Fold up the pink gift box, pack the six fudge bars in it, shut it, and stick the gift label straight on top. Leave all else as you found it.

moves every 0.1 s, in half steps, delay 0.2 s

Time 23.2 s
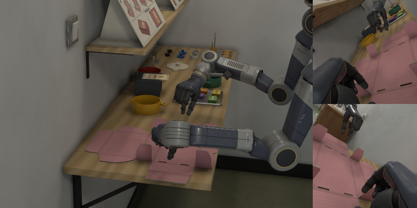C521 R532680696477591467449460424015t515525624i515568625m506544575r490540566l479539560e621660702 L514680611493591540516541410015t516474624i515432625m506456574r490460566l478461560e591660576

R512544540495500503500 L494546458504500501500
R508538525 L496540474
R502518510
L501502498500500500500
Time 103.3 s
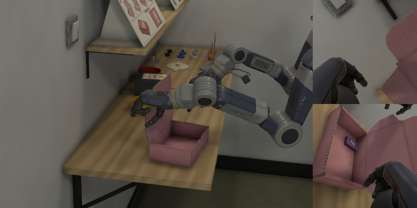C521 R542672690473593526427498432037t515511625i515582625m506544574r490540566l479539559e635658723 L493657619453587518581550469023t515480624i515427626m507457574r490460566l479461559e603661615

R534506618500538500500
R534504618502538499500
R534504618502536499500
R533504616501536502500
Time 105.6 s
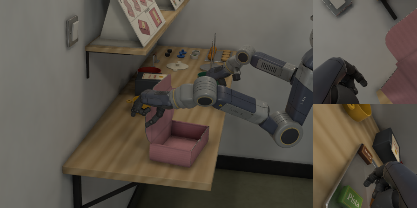C521 R565689771501593538401496514037t515511625i515582625m506544574r490540566l479539559e657665720 L493657620453587518581550469023t515480624i515427626m507457574r490460566l479461559e603661615

R502518499500494500500t501504500i500495500
R501532497500490500500
R501526497500492500500i500495500
R502512499t500504500i500495500
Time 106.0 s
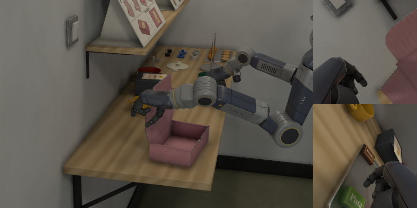C521 R565692771500593538401496511034t515513625i515580625m506544574r490540566l479539559e658665719 L493657620453587518581550469023t515480624i515427626m507457574r490460566l479461559e603661615

R498506501t500504500i500495500
R496504500t500504500i500495500
R496502500t500505500i500495500
R496504500t500505500i500495500
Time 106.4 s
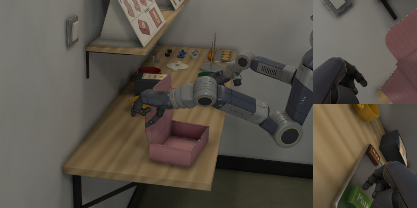C521 R564695771500593537400496509026t516517625i515574625m506544574r490540566l479539559e658665719 L493657620453587518581550469023t515480624i515427626m507457574r490460566l479461559e603661615

Rt500505500i500495500
R500496500t500501500i500497500
R502474499t500508498i500493498
R501446497501498502500t501514496i502487496m500500497r500500497l501500497
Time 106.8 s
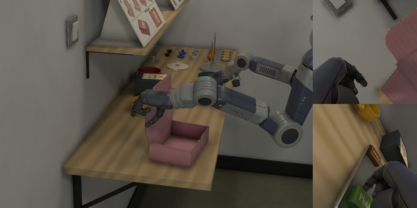C521 R563695771500593538400496509020t515521625i515570626m506544574r490540566l479539559e658665719 L493657620453587518581550469023t515480624i515427626m507457574r490460566l479461559e603661615

R498424479501492502500t500510498i501491498
R495420457500484500500m500500497r500500497
R489446422500470500500t501510498i501491498m500500497r500500497l501501497
R485476396498460501500t501512498i501488497m500500497
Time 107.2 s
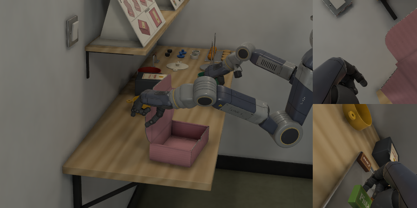C521 R562681766496593538400495503019t515522624i515569625m506544571r490540563l479539557e655664721 L493657620453587518581550469023t515480624i515427626m507457574r490460566l479461559e603661615

R484490383498454501500t501510498i501490498m500500497r500500497
R484490383498454501500t501512497i501489497m500500497r500500497l500500498
R482490384498454501500t501510498i501491498m500500497l500500498
R482492384498454501500t501512498i501488497m500500497r500501498
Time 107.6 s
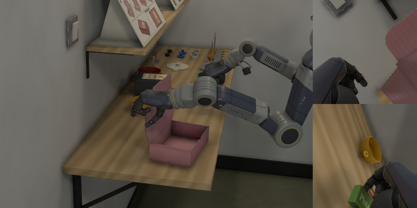C521 R558677745486593535403495474019t515522624i515569625m506544568r490540560l479540554e657664720 L493657620453587518581550469023t515480624i515427626m507457574r490460566l479461559e603661615

R481492387499454503500t501510498i501490498m500500497r500501498l500501499e486496514
R481492387499454503500t500509498i501492498m500501498l500501499
R482492388498454501500t501511498i502490498r499501499
R483492386498454501500t501509498i502491498m500501499l500501499
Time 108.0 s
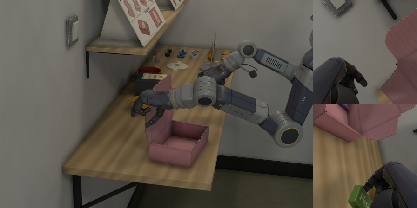C521 R553676719474593527418494443019t515522624i515569625m506544564r491541557l479540552e655664720 L493657620453587518581550469023t515480624i515427626m507457574r490460566l479461559e603661615

R481490387496454502500t501511498i502489498r500502499
R480490385496454502500t501513498i502487497
R478492386499456503500t501515497i502485496
R475494389499462503500t501517496i502484495
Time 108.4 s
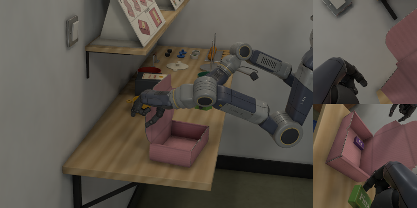C521 R548674690465593514447493416019t516522624i516568625m506545562r490542556l478541551e644661724 L493657620453587518581550469023t515480624i515427626m507457574r490460566l479461559e603661615

R469500389498474501500t501519495i502482494r499501500
R458506390498488501500t501520495i502481494
R455508391498496501500
R453510392
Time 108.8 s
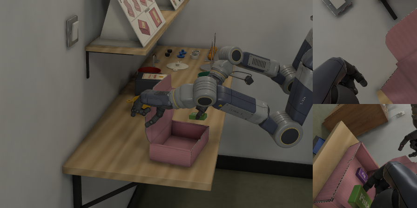C521 R542674668463593507464493407019t515523624i516568625m506545562r490543556l478541551e632657724 L493657620453587518581550469023t515480624i515427626m507457574r490460566l479461559e603661615

R454520396
R457534407
R473558440
R489576474
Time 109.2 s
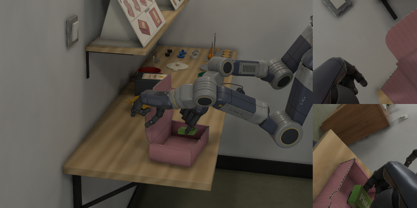C521 R531678645463593506466493406019t515523624i515568625m506545562r490543556l478541551e618648715 L493657619453587518581550470023t515480624i515427626m507457574r490460566l479461559e603661615

R498572496
R502554504
R502530506
R502510504t502514497i502487497r500500499
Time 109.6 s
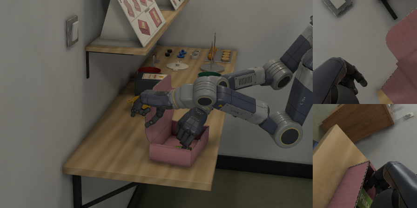C521 R528693639463593506465492407019t515523624i515568625m506545562r490543556l478541551e615647708 L493657620453587518581550470023t515480624i515427626m507457574r490460566l479461559e603661615

Rt501509498i501492498
hold
hold
R503498501
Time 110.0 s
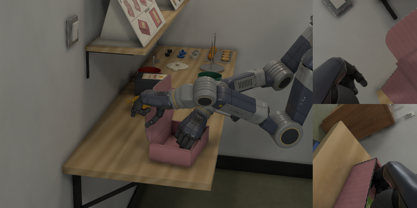C521 R528695639462592506465492407019t515522624i515569625m506545562r490543556l478541551e616647708 L493657619453587518581550470023t515480624i515427626m507457574r490460566l479461559e603661615

Rt500504499i500496499
Rt500500501i500499500
Rt500499500i500501500
Rt500498500i500503500
Rt500496499i500504500
Rt500493500i500508500m500499503r500499502l500499501
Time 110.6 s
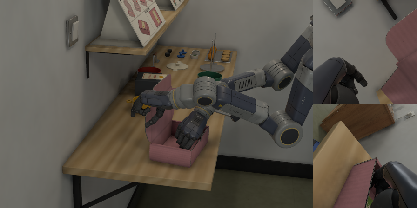C521 R528695639462592506465492407021t515521625i515570625m506545562r490543556l478541551e616647708 L493657619453587518581550470023t515480624i515427626m507457574r490460566l479461559e603661615

Rt500492500i500510500m500498507r500497503l501497503
Rm500499508r500498506l501498505
Rt500496500m500500506r500499504
Ri500502500m500500505
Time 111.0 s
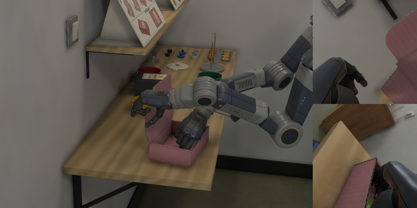C521 R528695639462592506465492407031t515515624i515578625m506544566r490542557l478540552e616647708 L493657619453587518581550470023t515480624i515427626m507457574r490460566l479461559e603661615

Rr500500502l500500502
Rm500500502r500500502
R503490501r500500502l500500502
R503476501t501499500r500500502
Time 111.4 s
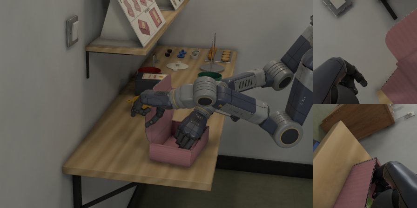C521 R528695639462592506465492407036t515511624i515582625m506543573r490541562l479539557e616647708 L493657620453587518581550469023t515480624i515427626m507457574r490460566l479461559e603661615

R503456501r500500502l501500502
R503432501t500501500r500500502
R510422518500504500500t500501500l500500501
R524426548502512499500
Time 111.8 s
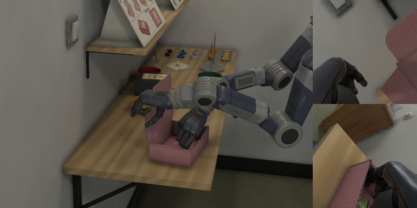C521 R528690639462592506465492407037t515511624i515582625m506543574r490541565l479539558e616647708 L493657619453587518581550470023t515480624i515427626m507457574r490460566l479461559e603661615

R539446577506520498500
R547468597507526495500
R549484607507528495500
R548490610507530495500
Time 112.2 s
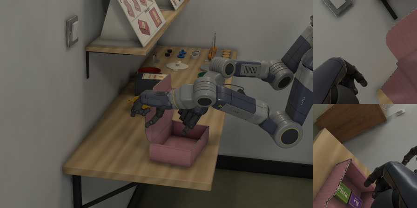C521 R533675648463592510458493410036t515511624i515582625m506543574r490541566l478539559e619649714 L493657619453587518581550470023t515480624i515427626m507457574r490460566l479461559e603661615

R538494612507530495500
R519498618506532498500
R501500621504534498500e527510523
R488502622501534497500
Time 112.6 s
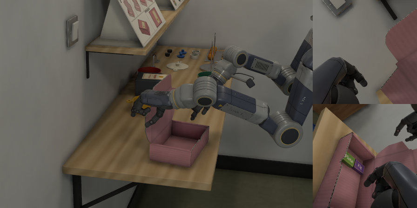C521 R542673672469593521439498421036t515511624i515582625m506543574r490541566l478539559e631657720 L493657620453587518581550469023t515480624i515427626m507457574r490460566l479461559e603661615

R484504622501534497500
R483504620502532499500
R485502619502532499500
R483502620500534500500
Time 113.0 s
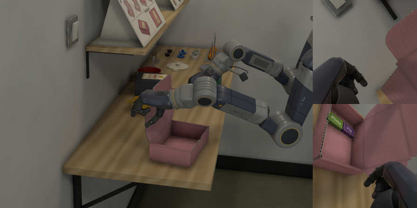C521 R541673699477593529421500439036t515511624i515582625m506543574r490541566l478539559e637659725 L493657620453587518581550469023t515480624i515427626m507457574r490460566l479461559e603661615

R483502620501534502500
R483502620503532501500
R483502620502532499500
R483502620500534500500
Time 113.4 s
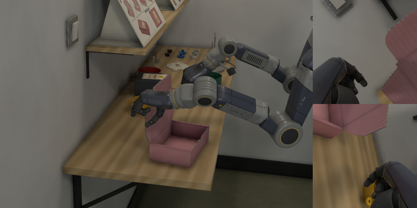C521 R536674729486593535407500463036t515511624i515582625m506543574r490541566l478539559e636657729 L493657620453587518581550469023t515480624i515427626m507457574r490460566l479461559e603661615

R485502619501534502500
R485502619501532502500
R485514608501530502500
R486538592501526502500
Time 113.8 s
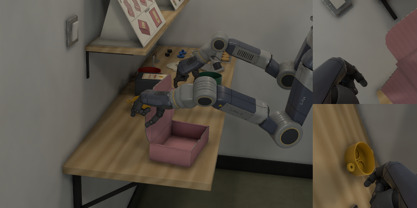C521 R533675752495593537401500485036t515511624i515582625m506543574r490541566l478539559e633654733 L493657620453587518581550469023t515480624i515427626m507457574r490460566l479461559e603661615

R492556560500516500500
R499562524
R502550504503502501500
R503524497
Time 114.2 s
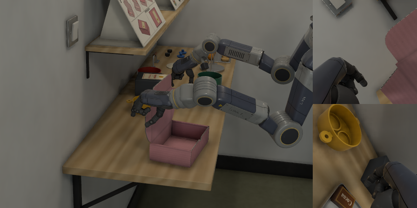C521 R530682772502593537400501503036t515511624i515582625m506543574r490541566l478539559e629651737 L493657620453587518581550469023t515480624i515427626m507457574r490460566l479461559e603661615

hold
hold
hold
R496502500t500505500i500495500
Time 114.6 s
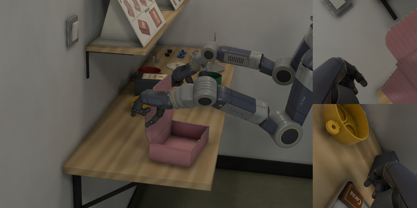C521 R530689773502593538400500504036t515511624i515582625m506543574r490541566l478539559e630652736 L493657620453587518581550469023t515480624i515427626m507457574r490460566l479461559e603661615

R491506499
R494508500500502500500i500495500
R500506500t500504500i500495500
R502506499
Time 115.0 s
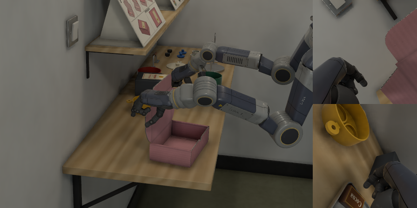C521 R529690773502593538400500504030t515515624i515578625m506543574r490541566l478539559e629651736 L493657620453587518581550469023t515480624i515427626m507457574r490460566l479461559e603661615

R502508499t500504500i501495500
R502510499t501517497i502483497m500500498r500500498l501501498
R504510498t500503500i500496500m500500501r500499500l501500500
R506510500t499497501i499505501m500500501r500500501
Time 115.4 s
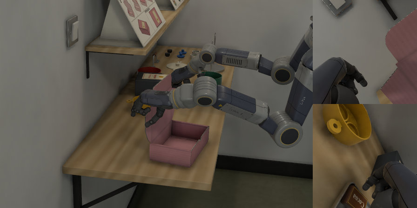C521 R529692773502593538400500505023t515520624i515572625m506543574r490541566l478539559e629651736 L493657620453587518581550469023t515480624i515427626m507457574r490460566l479461559e603661615

R509510501t500491501i499511501l500500501
R513508501t500492501i499508501
R513502499t500497500i500503500
R511502500t499500500
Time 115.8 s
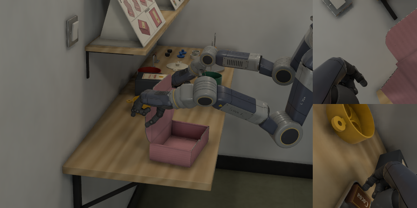C521 R530694773502593538400500505023t515520624i515574625m506543574r490540566l479539559e630652735 L493657620453587518581550469023t515480624i515427626m507457574r490460566l479461559e603661615

R510504498t500502500i500498500
R508508499
R504508500i501495500
R504508500i501494500
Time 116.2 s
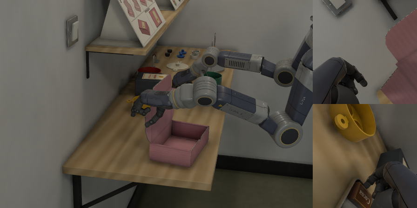C521 R531695773502593538400500505027t515519625i514579626m506543574r490541566l479539560e631653735 L493657620453587518581550469023t515480624i515427626m507457574r490460566l479461559e603661615

Ri501493499
hold
Ri502492499
Ri502492499
hold
R506498500i502492500
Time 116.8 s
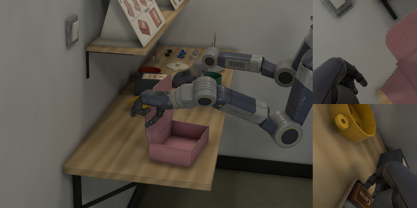C521 R531695773501593538400499505025t515520625i514577625m506543574r490541566l479539560e632653735 L493657620453587518581550469023t515480624i515427626m507457574r490460566l479461559e603661615

R506490500i502492500
R505488502
R505492502
R504496500
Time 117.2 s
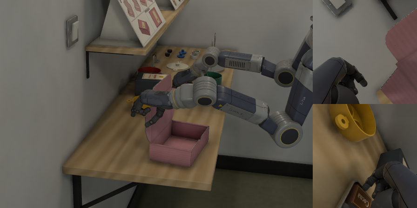C521 R532694772502593538400500505022t515520625i516571625m506543574r490541566l479539560e632653735 L493657620453587518581550469023t515480624i515427626m507457574r490460566l479461559e603661615

R504502498i499502500
R504506498i499504500
R502508499
R503512501i499505500
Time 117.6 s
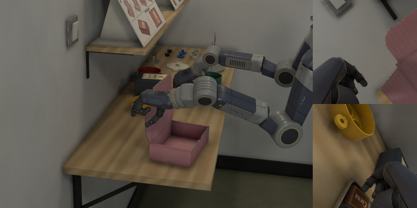C521 R532694773502593538400500505022t515520625i516569625m506543574r490541566l479539560e632653735 L493657620453587518581550469023t515480624i515427626m507457574r490460566l479461559e603661615

R503514501
Ri499507501
Ri499508501
Ri499509502
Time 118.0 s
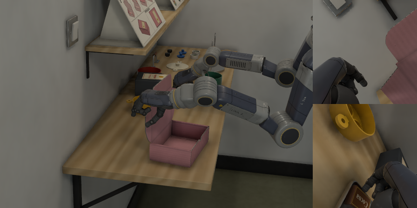C521 R532694773501593538400499505022t515519625i515569624m506543574r490541566l479539560e632654735 L493657619453587518581550470023t515480624i515427626m507457574r490460566l479461559e603661615

Rt500500499
R503510501i500510502
R501496497499496498500i500503501
R500482496500492500500i501499500
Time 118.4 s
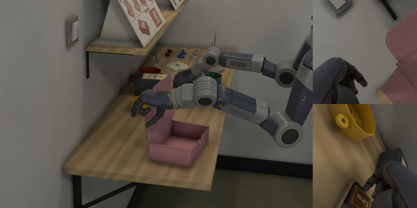C521 R532695773501593538400499505024t515520624i514576625m507543574r490541566l479539560e632654735 L493657619453587518581550469023t515480624i515427626m507457574r490460566l479461559e603661615

R503480497i501495499
R504486498t500500501
hold
R504498500i500499500
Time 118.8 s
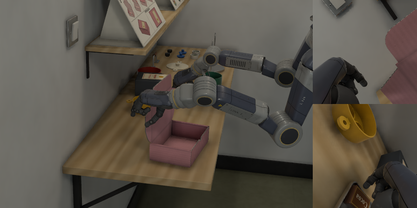C521 R532693772501593538400500502026t515520624i515577626m506543574r490541566l479539560e632654735 L493657620453587518581550469023t515480624i515427626m507457574r490460566l479461559e603661615

R509500501i500499500
R515500500
R517500499
R514500498
